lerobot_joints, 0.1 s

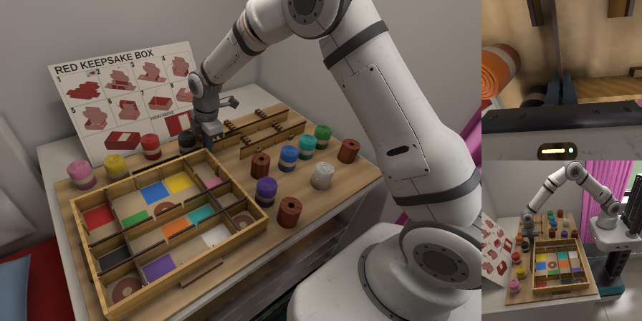R joints -10 44 92 1 43 99, 640 101 46, 0 1 -100, -100 0 0, 3. Torso joints 520. Base. Camera 75 399 593, 58 -44 -68, -57 -82 5
{"j1.pos": -9.7, "j2.pos": 44.0, "j3.pos": 92.4, "j4.pos": 0.5, "j5.pos": 43.4, "j6.pos": 99.3, "grip.pos": 3, "t1.pos": 520.1, "forward.pos": 0.0, "left.pos": 0.0, "turn_left.pos": 0.0}

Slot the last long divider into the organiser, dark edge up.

{"j1.pos": -9.7, "j2.pos": 43.5, "j3.pos": 92.4, "j4.pos": 0.6, "j5.pos": 43.8, "j6.pos": 99.3, "grip.pos": 0, "t1.pos": 520.2, "forward.pos": -0.1, "left.pos": 0.1, "turn_left.pos": 0.0}
